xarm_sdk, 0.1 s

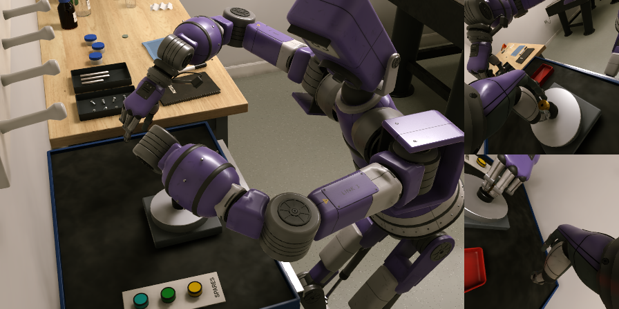R 550 -244 127, 28 -18 -94, 75 65 10, 35, tips 15 12 124, 15 81 125, 6 44 74, -10 40 66. L 495 -36 95, 0 -1 -100, 37 93 -1, 21, tips 16 -27 124, 24 -63 125, 7 -64 125, -10 -40 66. Base. Camera 665 862 888, -25 -75 -61, -95 32 -1
right.set_servo_cartesian([550.3, -243.8, 127.3, 174.0, 18.7, 129.0])
right.set_gripper_position(309)
right.move_thumb(15.2, 12.4, 124.1)
right.move_index(15.2, 81.1, 125.3)
right.move_middle(5.9, 43.6, 74.4)
right.move_ring(-9.7, 40.5, 66.3)
left.set_servo_cartesian([495.0, -36.3, 95.0, -179.5, 0.0, 158.5])
left.set_gripper_position(187)
left.move_thumb(15.5, -27.3, 124.2)
left.move_index(23.7, -63.2, 125.2)
left.move_middle(6.6, -63.6, 125.2)
left.move_ring(-10.0, -40.1, 65.5)
base.move(0.0, 0.0, 0.0)

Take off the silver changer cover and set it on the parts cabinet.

right.set_servo_cartesian([550.1, -243.5, 127.5, 174.0, 18.6, 129.0])
right.set_gripper_position(308)
right.move_thumb(14.9, 13.0, 124.2)
right.move_index(15.0, 81.5, 125.1)
right.move_middle(6.3, 43.6, 74.5)
right.move_ring(-10.2, 40.4, 66.1)
left.set_servo_cartesian([495.4, -35.2, 95.0, -180.0, 0.0, 178.0])
left.set_gripper_position(33)
left.move_thumb(16.5, -43.3, 119.2)
left.move_index(22.7, -57.2, 123.2)
left.move_middle(5.6, -55.6, 122.2)
left.move_ring(-10.0, -40.1, 62.6)
